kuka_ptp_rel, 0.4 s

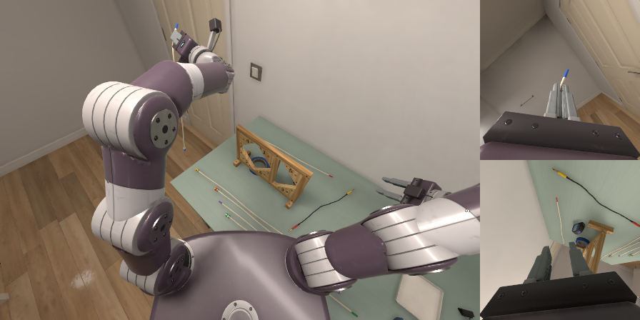R joints 78 36 -4 112 -125 -64 -4, 294 -508 276, 69 30 -65, -70 49 -52, 36. L joints -20 18 5 89 70 -64 70, 617 187 615, 78 61 12, 47 -46 -75, 4. Torso joints 754. Base. Head 0 54. Camera 14 -2 821, 59 0 -81, 0 -100 0

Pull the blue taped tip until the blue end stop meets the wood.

R: PTP_REL {A1 0.05, A2 -0.05, A3 0.01, A4 0.06, A5 -0.01, A6 -0.02, A7 -0.05}
L: PTP_REL {A1 0.01, A2 -0.10, A3 0.01, A4 0.10, A5 -0.02, A6 0.00, A7 0.04}
L: GRIP(0.0)
SET_base({forward -23.3, left -16.5, turn_left 10.74})
